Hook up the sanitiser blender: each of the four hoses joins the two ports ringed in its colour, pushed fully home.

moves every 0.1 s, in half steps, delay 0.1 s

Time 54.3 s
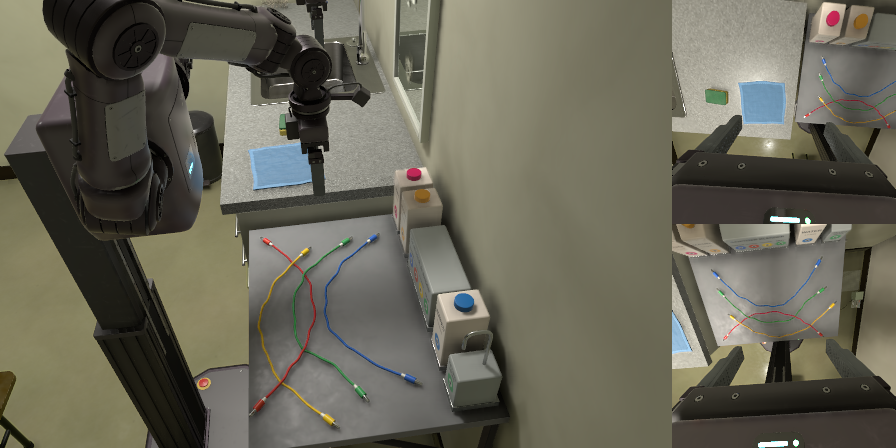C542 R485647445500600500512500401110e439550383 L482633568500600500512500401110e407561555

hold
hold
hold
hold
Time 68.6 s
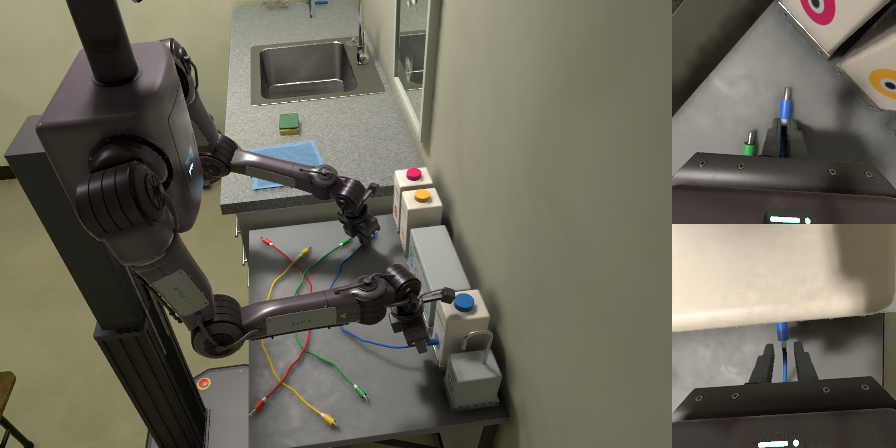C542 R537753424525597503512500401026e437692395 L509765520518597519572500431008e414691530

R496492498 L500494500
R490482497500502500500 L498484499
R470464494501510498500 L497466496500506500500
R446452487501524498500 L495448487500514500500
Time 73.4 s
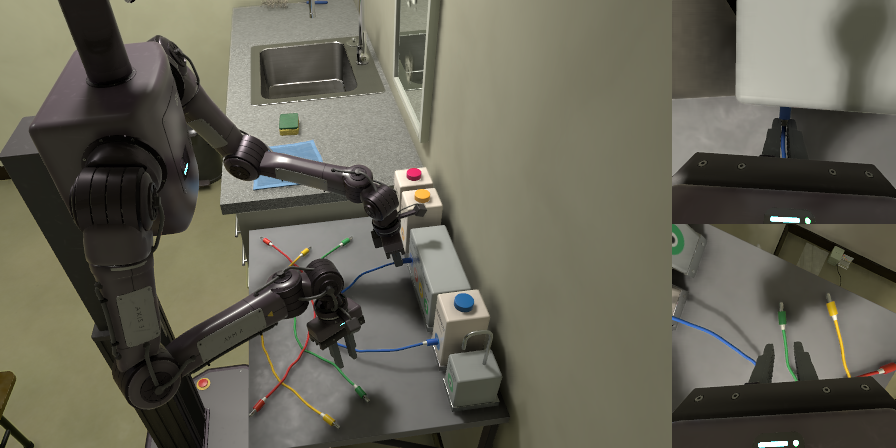C542 R495746410517596478420501440026e415690370 L530752488522597504511501401007e437686518

hold
hold
R505514498 L528490503498498490500
R504528496 L513492502497498492500
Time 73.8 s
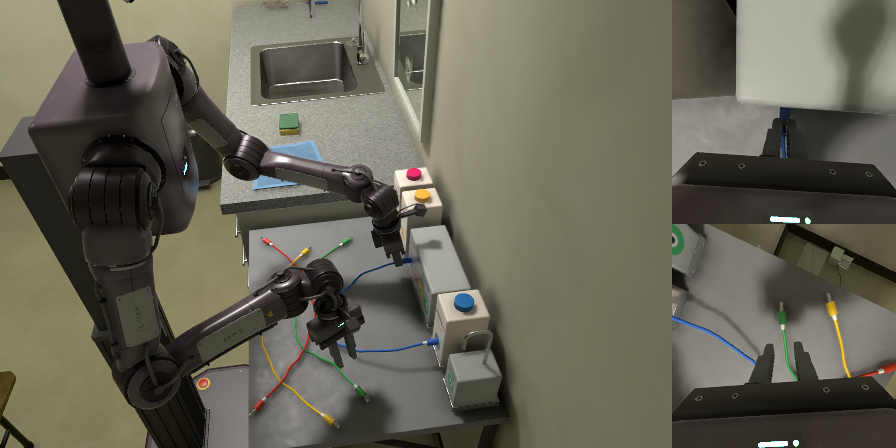C542 R495746410517596479420501440026e415690370 L530752488522597503511501401007e438686517

R509544491501502503500 L503494499498498495500
R511556487 L494494499
R506554487502500501500 L494496499
R501544489 L495496497499500497519
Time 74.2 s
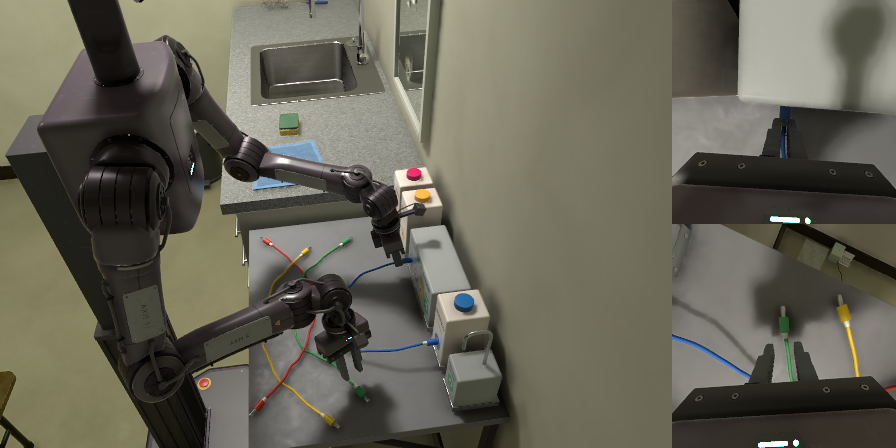C542 R498757408515597479420499441026e413691374 L530752488523597503512500401007e435687518

R499532493 L496496498500500500500
R500522496
R500514496 L496496498
R499508497
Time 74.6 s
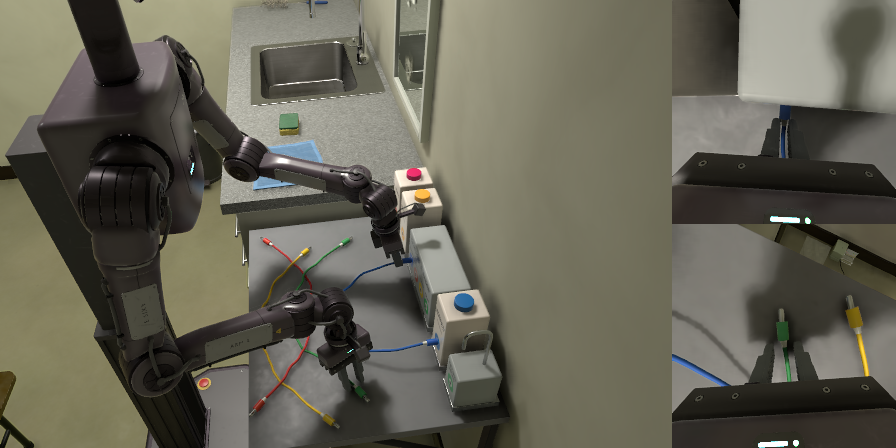C542 R498764407515597479420500440026e412692377 L530752488524597503512500401017e435687519

L497498501
hold
hold
hold
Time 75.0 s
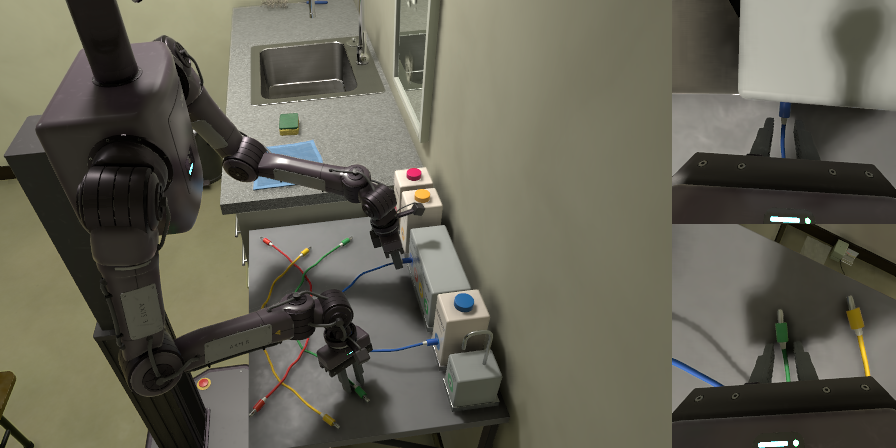C542 R498765406515597479420500440026e412692377 L529752488524597503512500401026e434687518

hold
hold
R500500500500500500474
hold
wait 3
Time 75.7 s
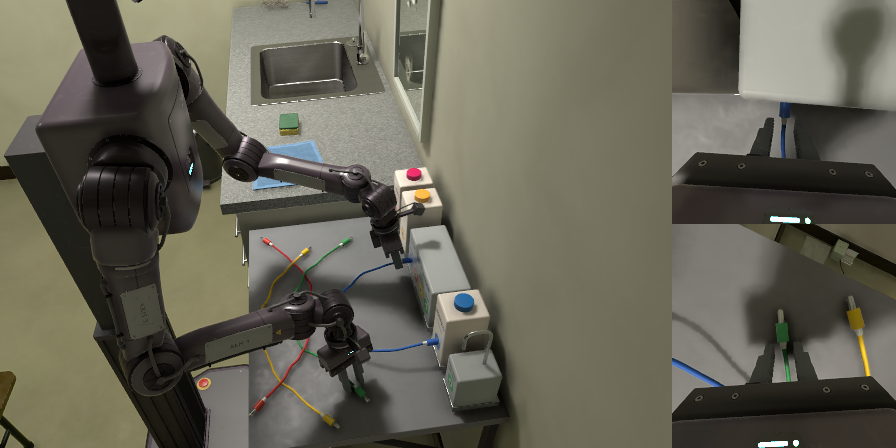C542 R498765406515597479420500440018e412692377 L529752488524597503512500401026e434687518

hold
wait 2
R497496501 L496494500
R497490501 L496488500
R499472497500492500500 L482476505500496500500
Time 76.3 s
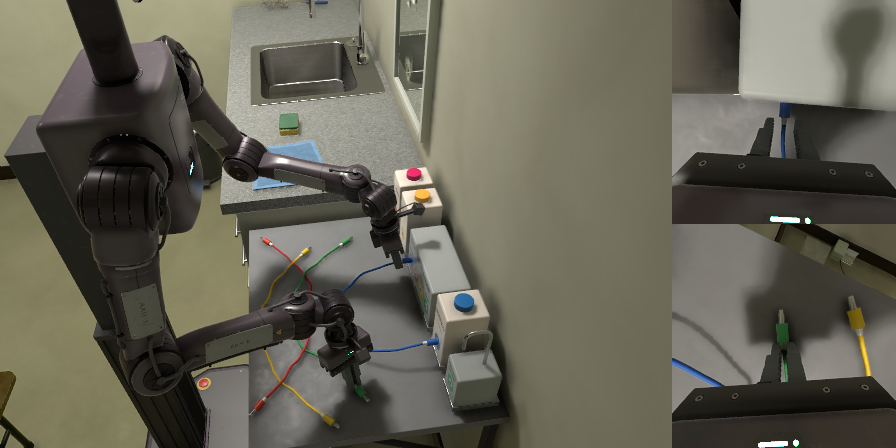C542 R499765406515597479420500440007e412692377 L529752488524597503512500401026e434687518

R504446493501476498500 L460460514500492500500
R517432488501456498500 L436456531500484500500
R537432485498440499500 L413462549500470500500
R557446479498430499500 L399476559500462500500
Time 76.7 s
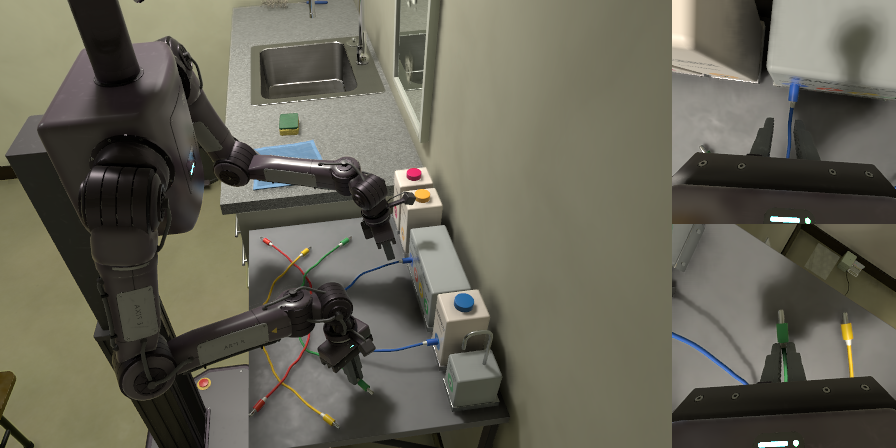C542 R501755405519597483432500427007e409691375 L522744491523597504519500402026e425691518

R572464476500426500500 L396486562500458500500
R580486473500428500500e549514562 L399496564500456500500
R588504475498428499500e576508544 L402504563502458501500
R586516480498438499500e585500527 L418514553503466499500
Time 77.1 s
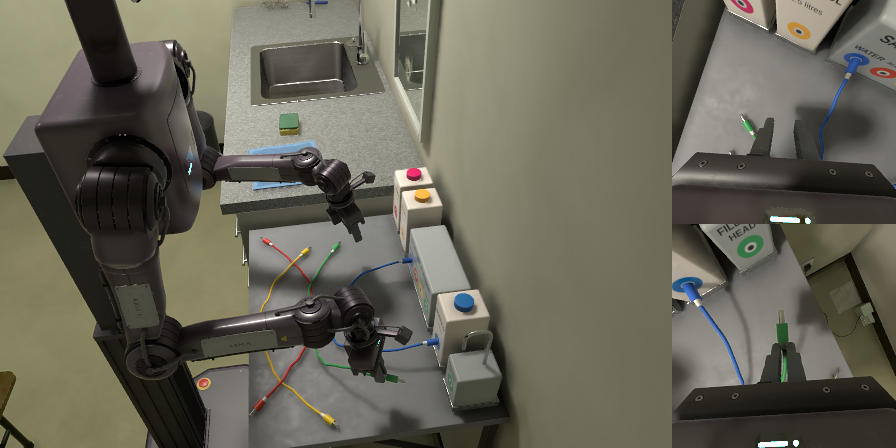C542 R515747400525597495480500402007e413694387 L500741504522597511547499412026e403694522

R571524493500462500500e578494505 L446524538501476498500
R551524496501482498500 L470526525500484500500
R528516498 L488520512500490500500
R512506499 L496510503500496500500
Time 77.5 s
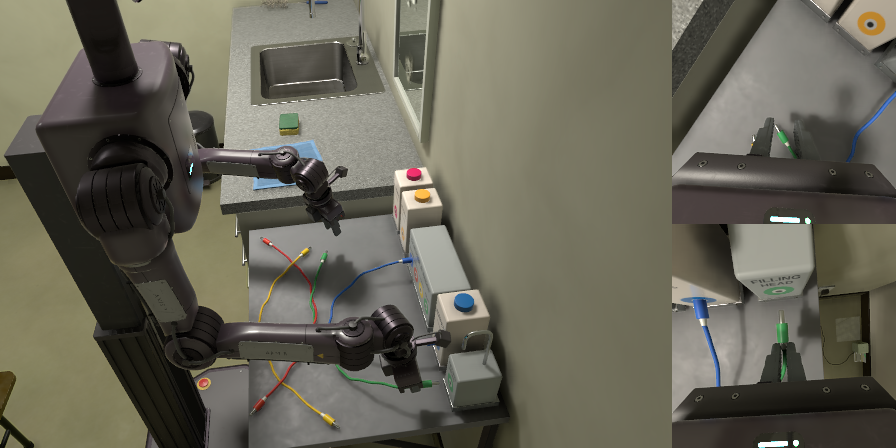C542 R532752397526597503512500401007e429694390 L487745513520597515564499423026e390692529

R506502501 L497504501
R504498502
hold
L500498500
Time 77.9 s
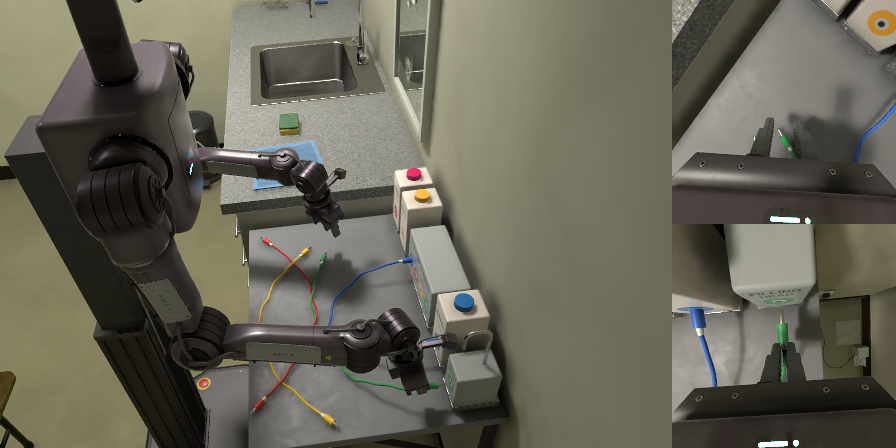C542 R534753397526596503512500401007e431693389 L487747514519597516566499424026e390691530

R497498501500498500500
hold
R498498499
hold
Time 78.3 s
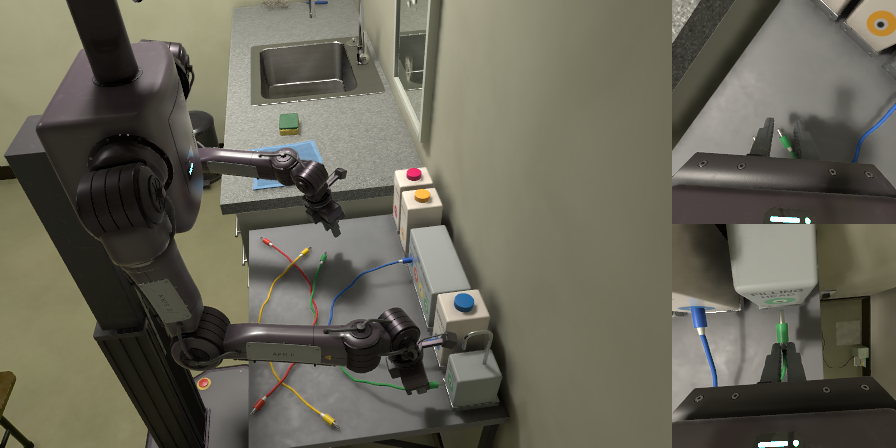C542 R534753397526596504513500401007e431693389 L487747514519597516565499424026e390691530

hold
L498500499
hold
L498498499
L498498499
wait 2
R503498499499498502500
R508498502499496502500
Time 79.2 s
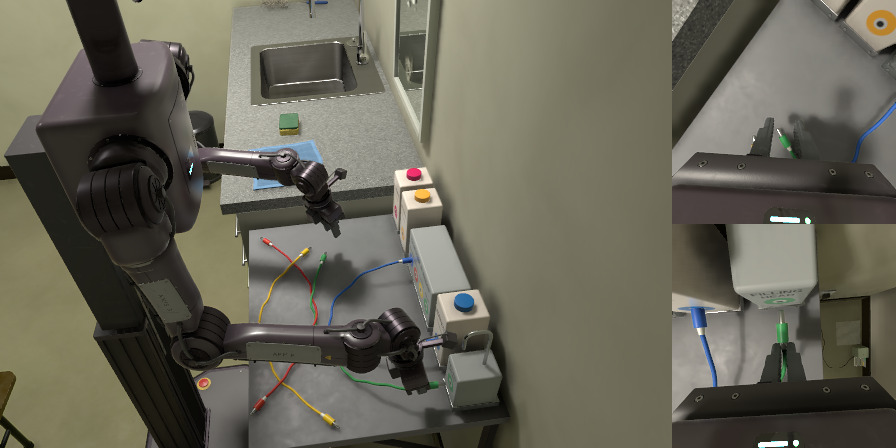C542 R534753397526596504513500401007e431693389 L487747513519597516565499424026e390691530

R511496501
R511498501
R511498501
R513498502
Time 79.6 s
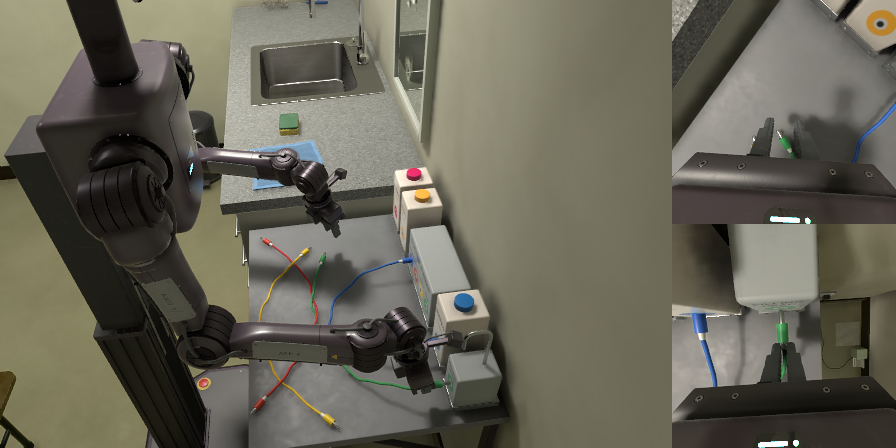C542 R536753397525597504514500401007e434692389 L487747514519597516565499424026e390691530

R514496503
R519494503499500497500
R525494504500500496500
R532492503501500494500
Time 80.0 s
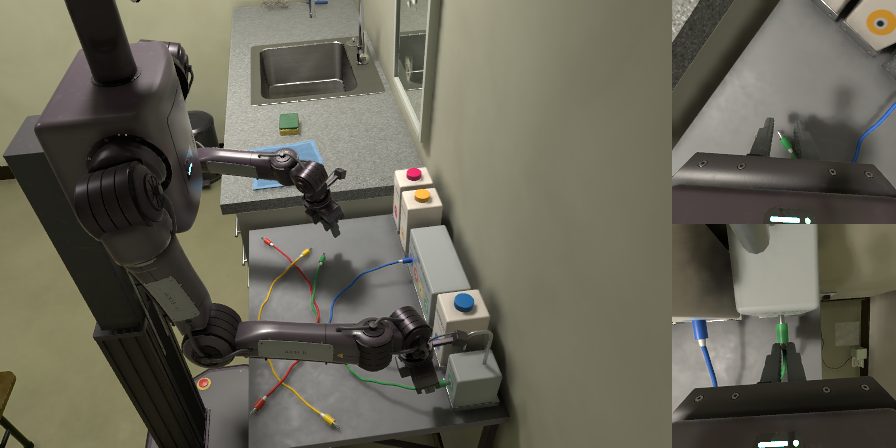C542 R538753398524597503515500401007e437692389 L487746513519597516565499424026e390691530

R532492503502500492500
R538490503
R547490505
R551490505502502487500
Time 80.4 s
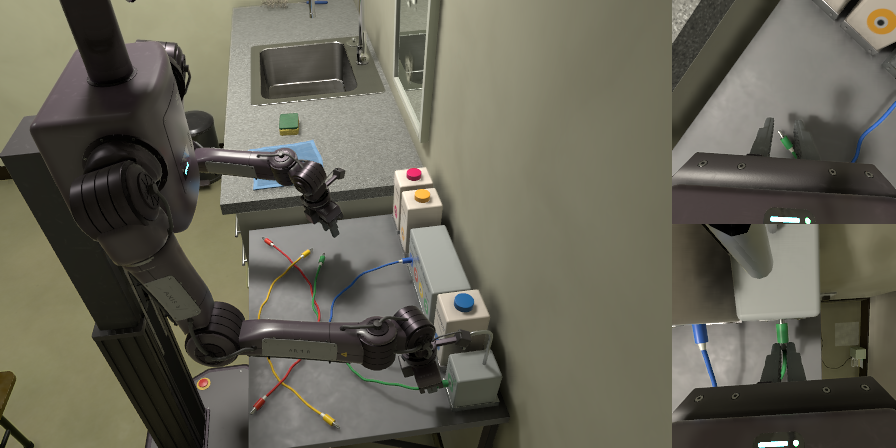C542 R540753398523597503515500401007e440691389 L486746513520597516565499424026e391691529

R553490506
hold
hold
R555488505
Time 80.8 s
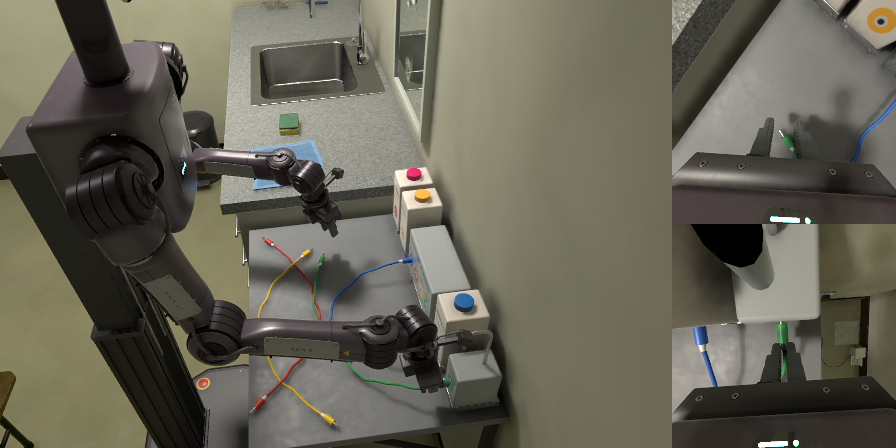C542 R540753398522597503515499401007e442690390 L485746513520597516565499424026e391692529

R559488507
R559488507503500481500
hold
hold
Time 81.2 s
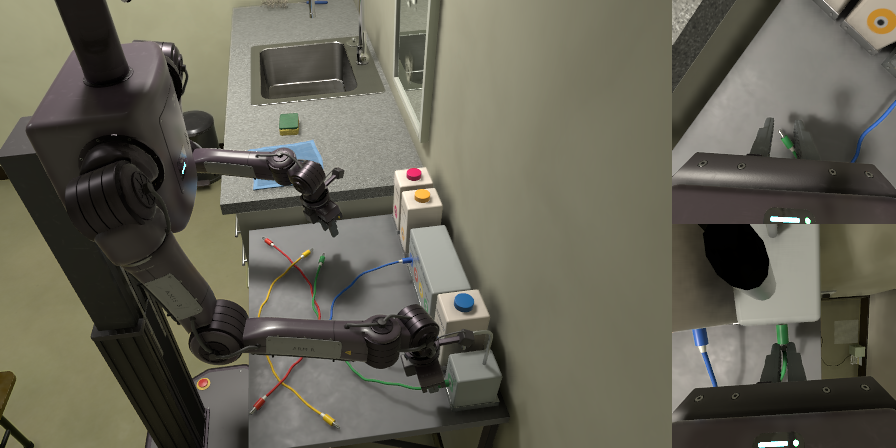C542 R540753398522598502515499401008e442690390 L486746513520597516565499424026e391692529

R538490503503502486500
R519492503504502488500
R498496499503502495500
R491498500502500496500
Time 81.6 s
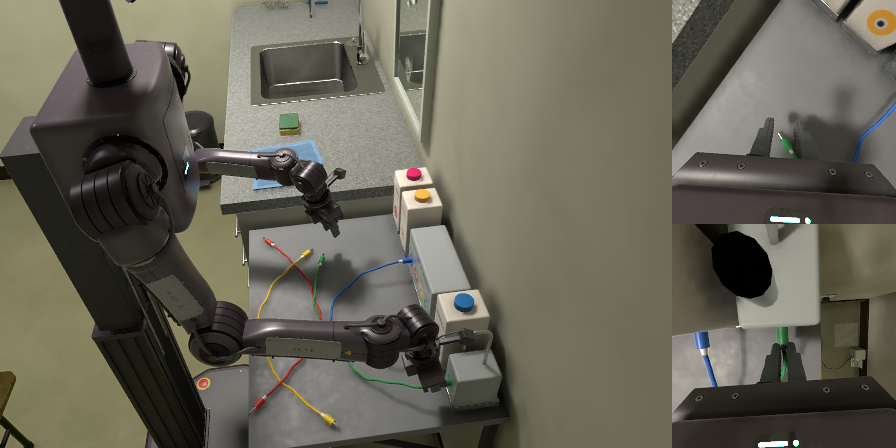C542 R541753398524597503515499401008e441691389 L487747514519597516565499424026e391692529

R491498500
R491498500
R491498500500500500500
hold
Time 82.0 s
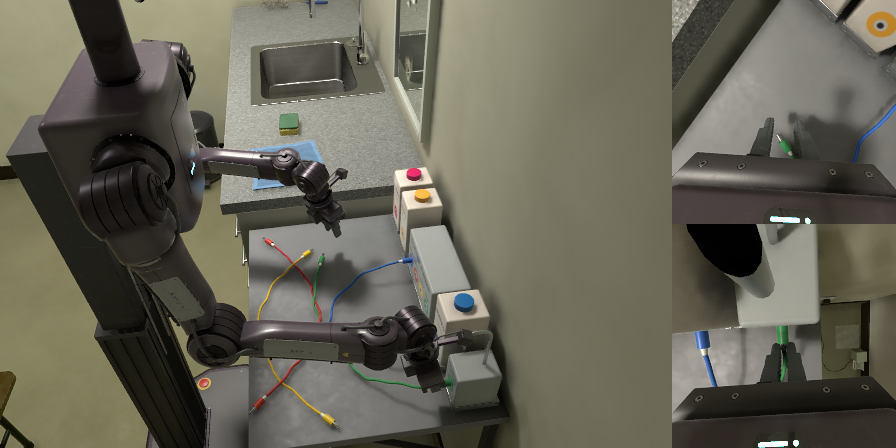C542 R541753398526597504515500401008e438691389 L487747514519597516566499424026e390691530

R489498499499500502519 L496498498
R494498499 L493496492500494500500
R497498501 L489494486500488500500
R498498499 L487494480500484500500
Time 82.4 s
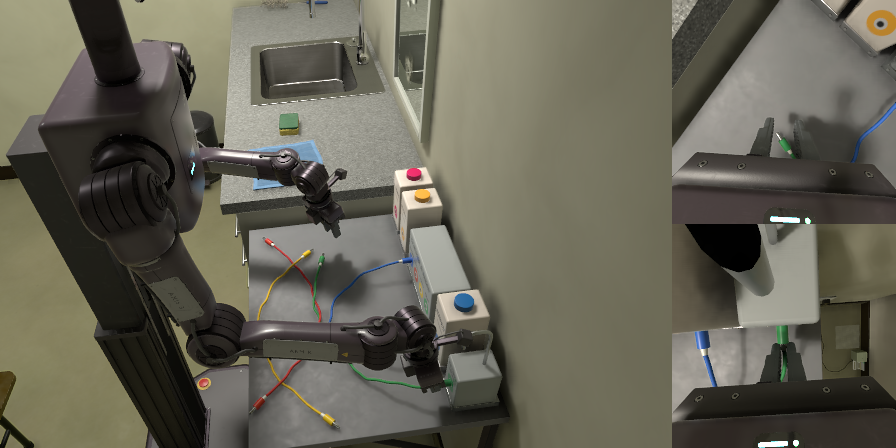C542 R541753398526597503514500401008e438691389 L487747513519597516567499425026e390691530

R498498499 L486494475499480502500
L484494470499472502500
L480492463500466500500
L478492462500464500500
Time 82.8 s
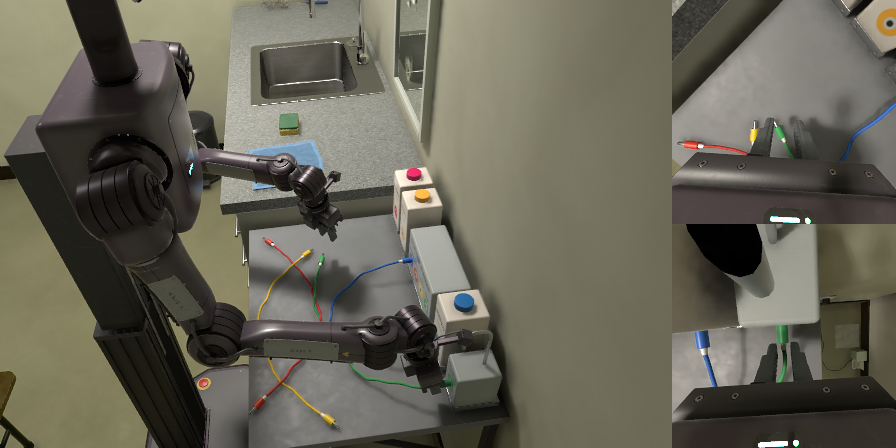C542 R541753398525597503514500401025e439691389 L484745507515597518578500437026e392691530

L478494462497464501500
L478496462497464501500
L480496463499466502500
L482500469499472502500
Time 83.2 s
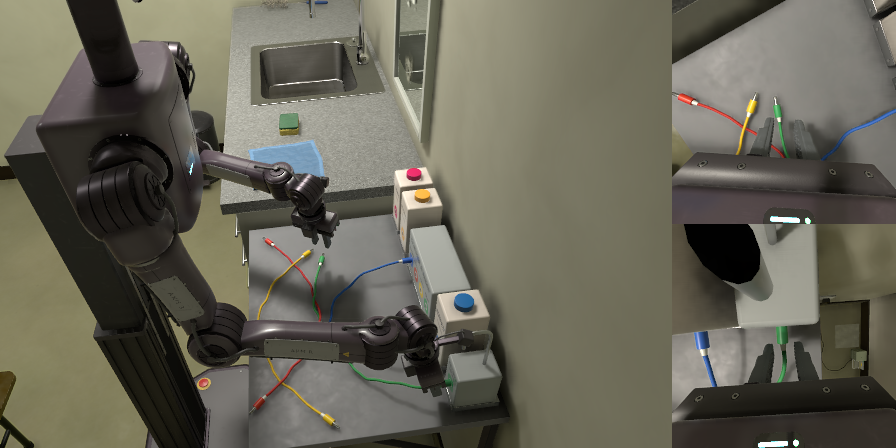C542 R541753398525597503514500401027e439691389 L479744499509597521592500461026e395692531

L485506477498478499500
L490508484498482499500
L491508491500488500500
L494506495500492500500
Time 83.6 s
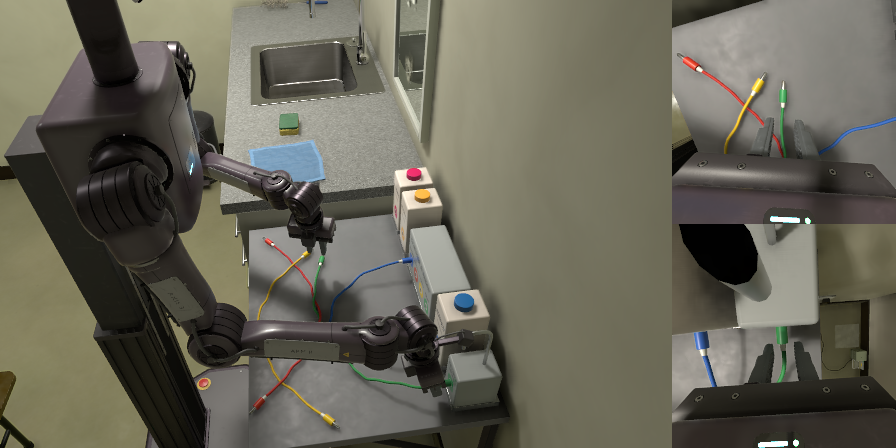C542 R541753398525597503514500401027e439691389 L477745493505598522598500479026e397692530

L496506500500494500500
hold
hold
hold
